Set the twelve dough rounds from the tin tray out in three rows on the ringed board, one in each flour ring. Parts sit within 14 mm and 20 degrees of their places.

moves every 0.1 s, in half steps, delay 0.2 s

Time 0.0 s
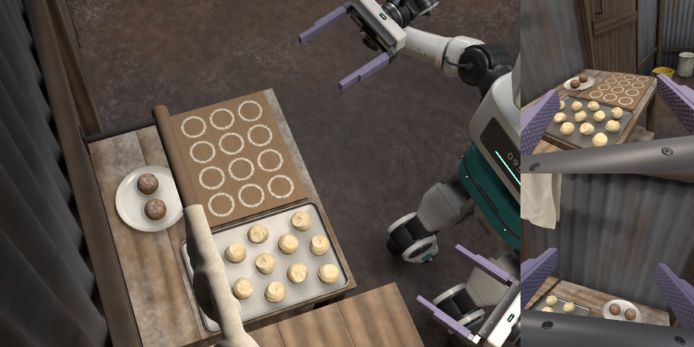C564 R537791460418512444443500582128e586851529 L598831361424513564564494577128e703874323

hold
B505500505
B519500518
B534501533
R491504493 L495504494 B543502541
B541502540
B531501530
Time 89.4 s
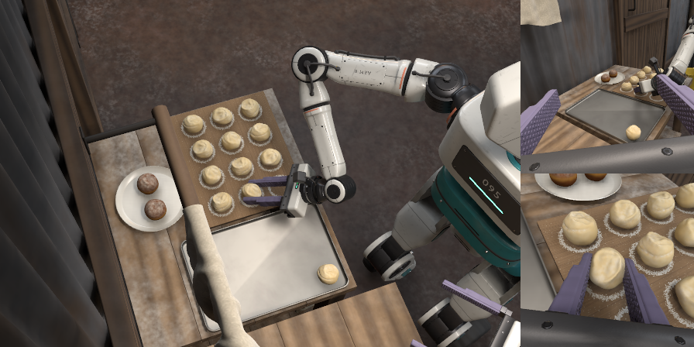C564 R502903437420556521526500597040e539831488 L591831340416513553553494585128e701874317

R500502500
hold
hold
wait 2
R502472498
R506446494500498500500
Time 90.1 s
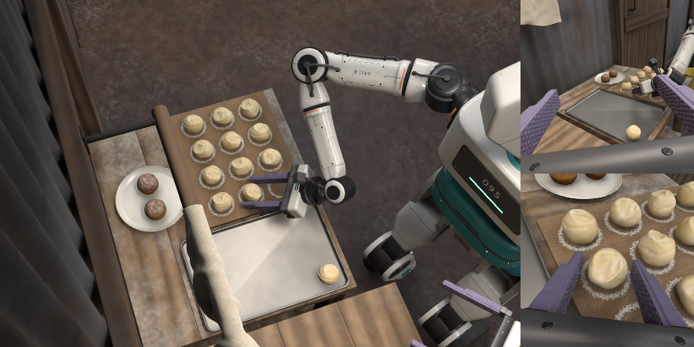C564 R502904437420556521526500597063e539832487 L591831340416513553553494585128e701874317

R512438484502488494500
R519444473504478490500
R527458465506472488500e502468516
R533472459506468486500e502472510
R535482453506468484500
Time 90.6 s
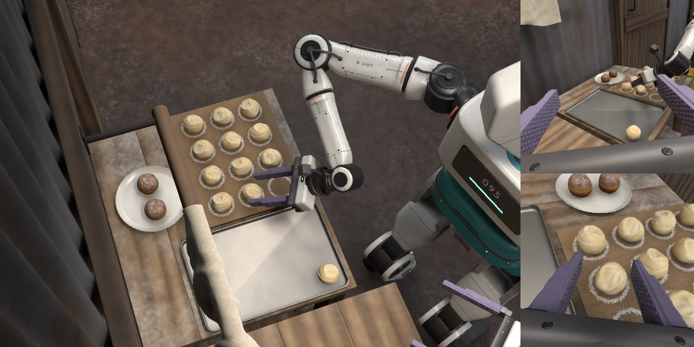C564 R506891433421559513514497599063e539826491 L591831340416513553553494585128e701874317

R539490451506468484500
R541496449506466484500
R541500451506466484500
R539502451506466484500
R541504449506466484500e494484490
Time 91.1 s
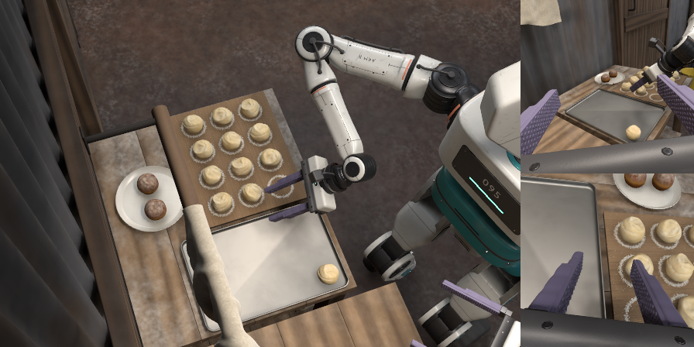C564 R517887420429570494482490598063e539821493 L591831340416513553553494585128e701874317

R543506451506468484500
R543506453506468484500
R543506453506466484500
R545510453506466484500
R545510453506468484500
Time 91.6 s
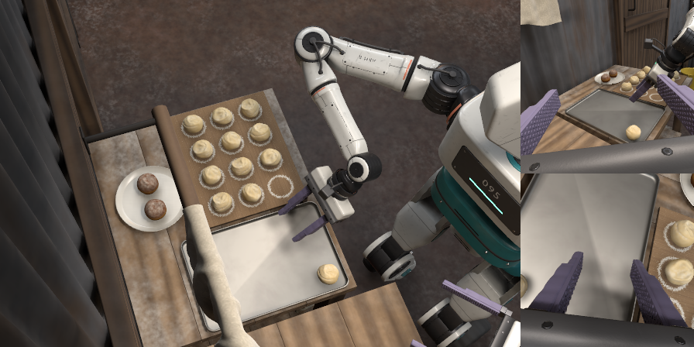C564 R527888408443580480454489588063e538818489 L591831340416513553553494585128e701875317

R543510453506468484500e491490476
R543512453506466484500e491490476
R545512455506466484500e491494474
R545514457506466484500e493496472 Le500500500
R543512457504468484500e495496470
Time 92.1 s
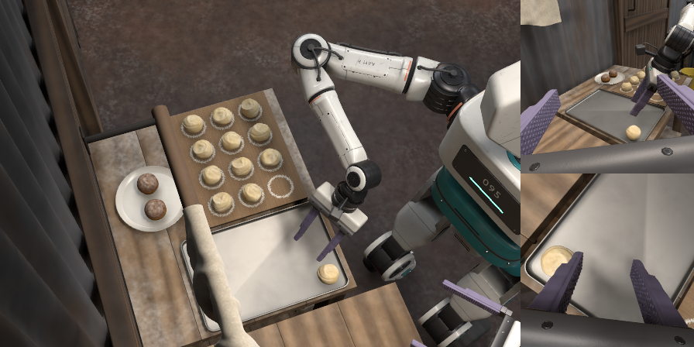C564 R539891395463588471427492568063e536816483 L591831340416513553553494585128e701874317

R543510457504474488500e493498460
R539508461502480490500
R523506477502488494500
hold
hold
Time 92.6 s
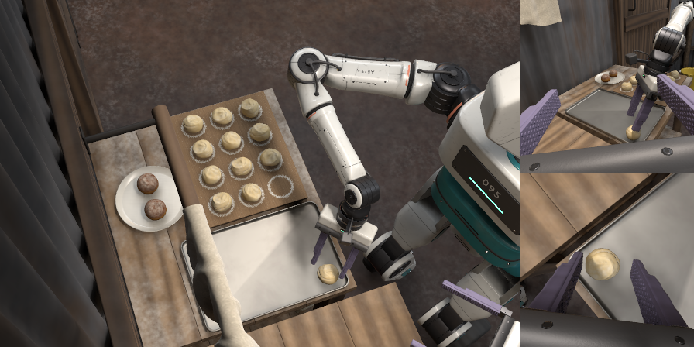C564 R552894383484593468411500545063e534815473 L591831340416513553553494585128e701874317

hold
hold
hold
R500538502
R498572502500500500479
R498560500
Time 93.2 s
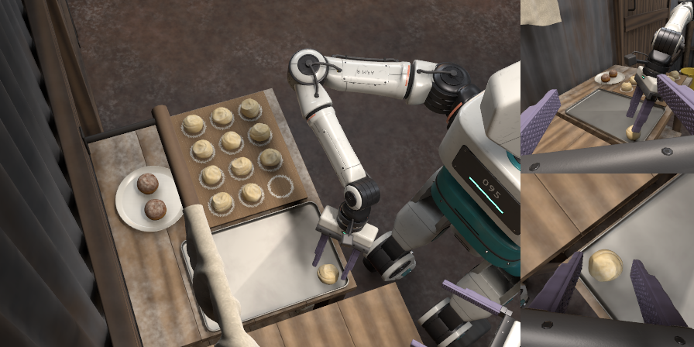C564 R552895382484593468410500544063e534816472 L591831340416513553553494585128e701874317

R500530500
hold
R500502500
hold
hold
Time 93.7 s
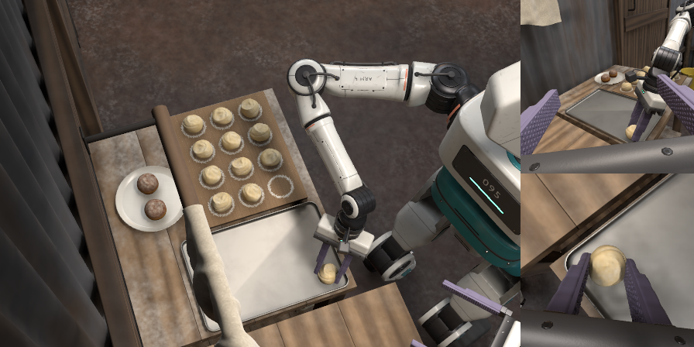C564 R552906383485594468410500544043e534822470 L591831340416513553553494585128e701874317

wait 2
R498474500e500482500
R498448502e500468506
R492430516e501462528
R487428532e507462548 Le500502496
R489454524
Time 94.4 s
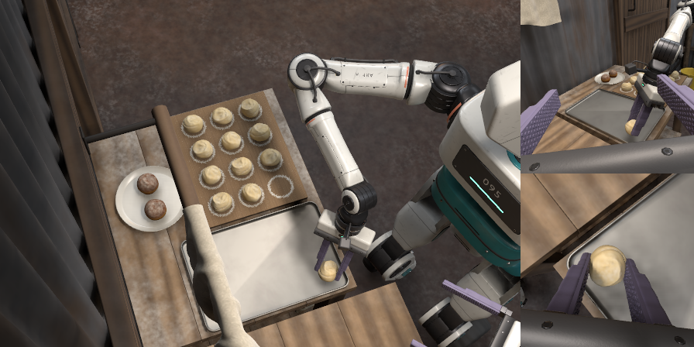C564 R552899383484593468410500544043e534819471 L591831340416513553553494585128e701874318

R496484508
hold
hold
R487500528500510500500
R474500555500520500500
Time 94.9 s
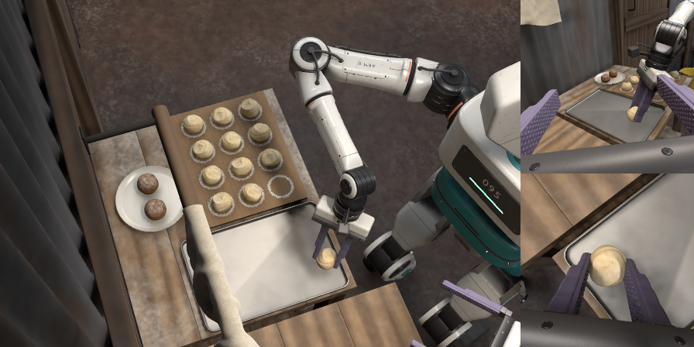C564 R550890387484594468410500544043e535813478 L591831340416513553553494585128e701874317

R464500577500526500500
R459500589500530500500
R457498595502532498500
R457498595502532498500
R455498593502532500500
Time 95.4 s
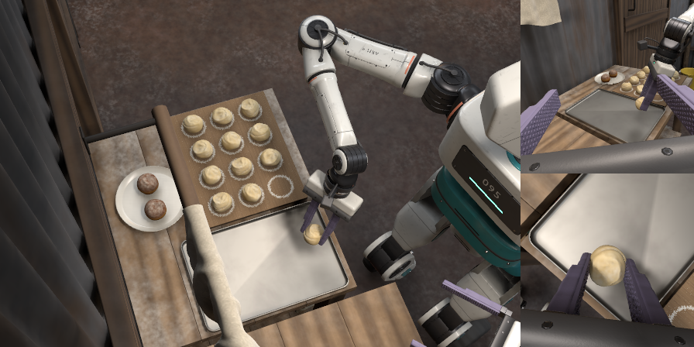C564 R541890405478593472422500562043e540815494 L591831340416513553553494585128e701874317

R455500593502532500500
R457506593502534500500
R459516591502532500500
R462536581502530500500
R468552567502526500500
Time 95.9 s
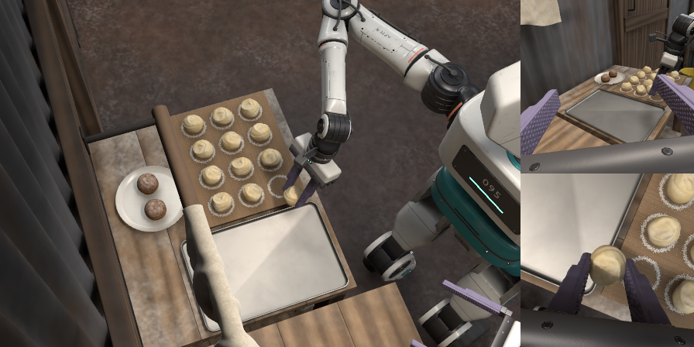C564 R529891431472594481445501583043e555817517 L591831340416513553553494585128e701874317

R481552541502514500500
R493546518500504500520
R498530504
R500514500
hold
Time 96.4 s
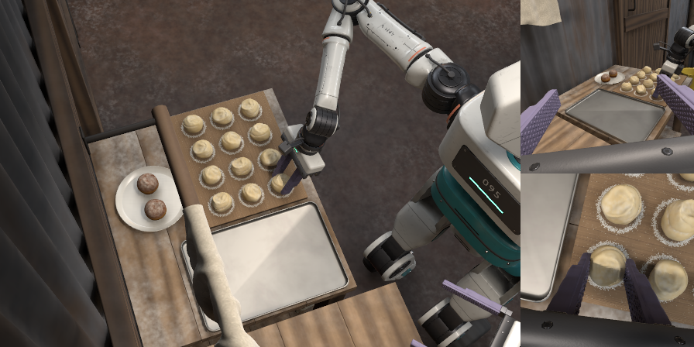C564 R523904444470594486458500591043e562818523 L591831340416513553553494585128e701874317

hold
hold
hold
hold
R500474500
R500444500500500500540
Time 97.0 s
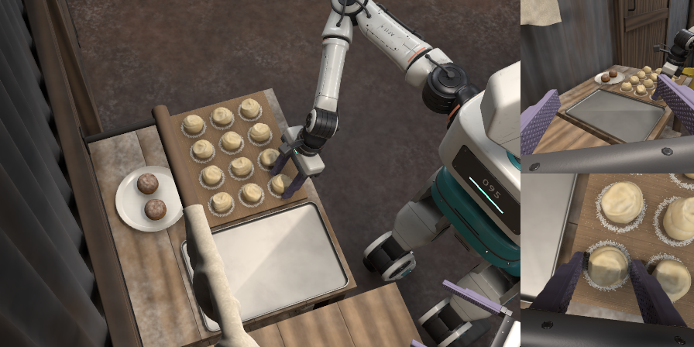C564 R524905443469594486458500591063e561818523 L591831340416513553553494585128e701874317

R500420500500500500540
R500404500500500500540
R500400500500500500540
R500404500502502498536
R500422500
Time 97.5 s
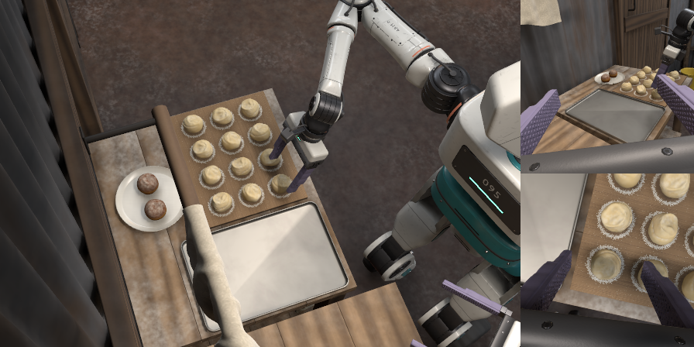C564 R523885444469594485458500591103e565817525 L591831340416513553553494585128e701874317

R500444500500500500500
R500470500
hold
hold
hold
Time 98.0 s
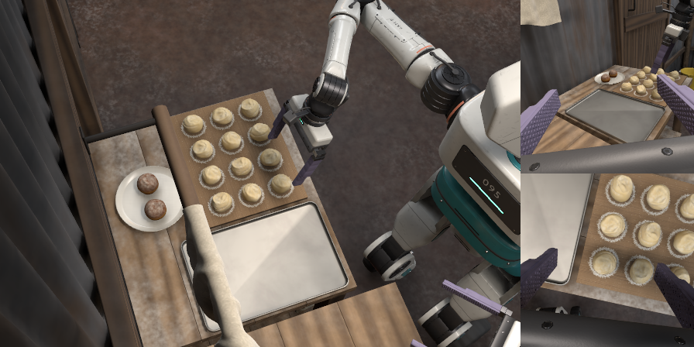C564 R524869444469594486458500591128e564816525 L591831340416513553553494585128e701874317

hold
hold
hold
hold
hold
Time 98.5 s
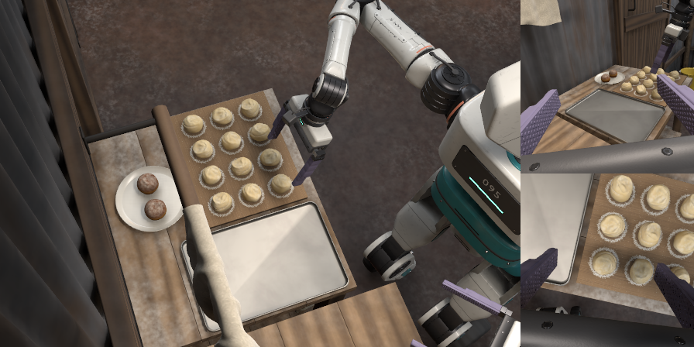C564 R524869444469594486458500591128e564816525 L591831340416513553553494585128e701874317

hold
hold
hold
hold
hold
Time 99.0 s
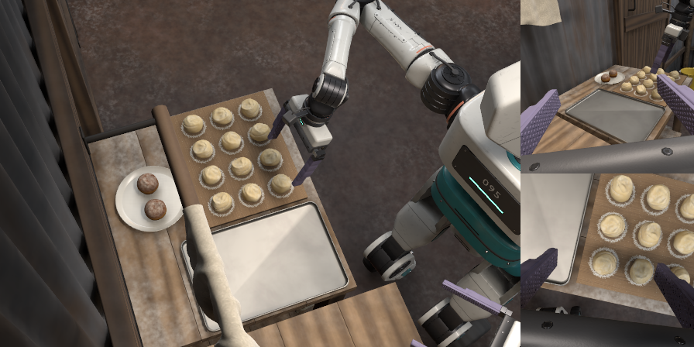C564 R524869444469594486458500591128e564816525 L591831340416513553553494585128e701874317

done
